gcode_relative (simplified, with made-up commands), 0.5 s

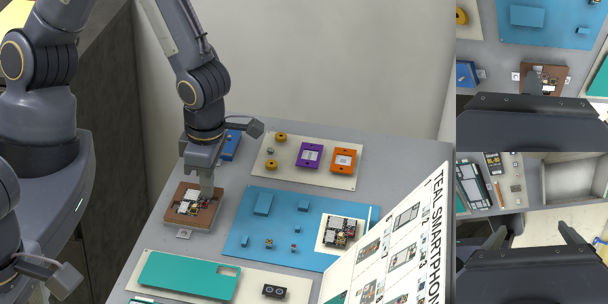R 347 -395 229, 0 0 -100, 0 -100 0, 110. L 393 144 32, 1 0 -100, 3 -100 0, 0. Base. Camera 711 -809 879, -22 76 -60, 96 28 0

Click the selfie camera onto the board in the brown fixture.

T1 G91 G1 X0.6 Y0.3 Z-0.1
T2 G91 G1 X43.8 Y-19.8 Z27.4 A0.2 B0.1 C0.0 S19.0
